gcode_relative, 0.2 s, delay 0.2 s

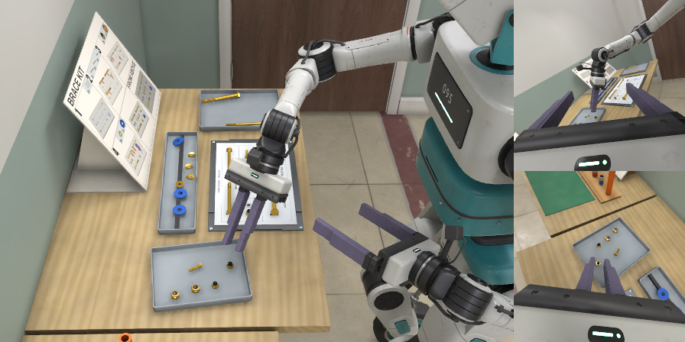R 562 75 68, 38 45 -81, 77 -64 0, 22. L 364 163 214, 60 -80 -7, -77 -55 -33, 128. Camera 619 926 1017, -9 -75 -66, -100 10 2

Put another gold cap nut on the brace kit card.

T1 G91 G1 X0.0 Y0.3 Z-1.0
